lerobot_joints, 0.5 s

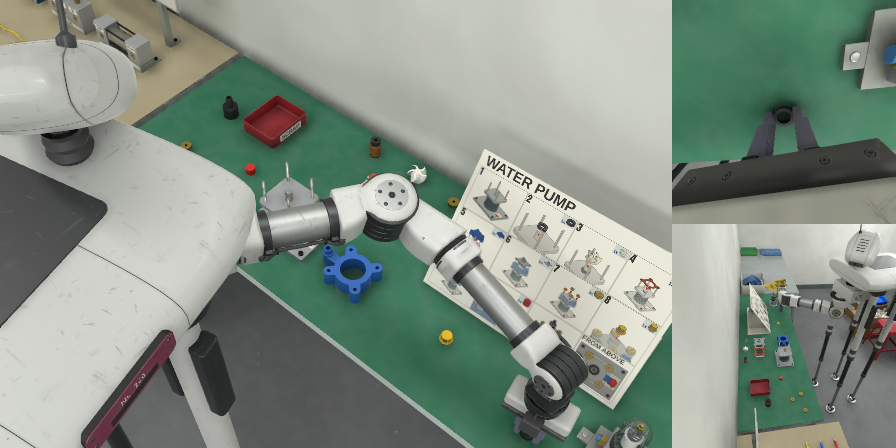R joints 38 89 105 75 88 76 74, 409 -579 16, 1 2 -100, -11 -99 -2, 24. Torso joints 668. Base. Camera -206 -543 1250, 55 30 -78, 47 -88 -1
{"j1.pos": 37.6, "j2.pos": 88.7, "j3.pos": 105.2, "j4.pos": 74.6, "j5.pos": 87.5, "j6.pos": 76.0, "j7.pos": 74.0, "grip.pos": 22, "t1.pos": 667.8, "forward.pos": 0.0, "left.pos": 0.0, "turn_left.pos": 0.0}

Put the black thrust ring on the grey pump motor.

{"j1.pos": 24.6, "j2.pos": 93.9, "j3.pos": 103.9, "j4.pos": 91.8, "j5.pos": 86.7, "j6.pos": 77.0, "j7.pos": 70.6, "grip.pos": 17, "t1.pos": 667.9, "forward.pos": -0.1, "left.pos": -0.1, "turn_left.pos": 0.0}
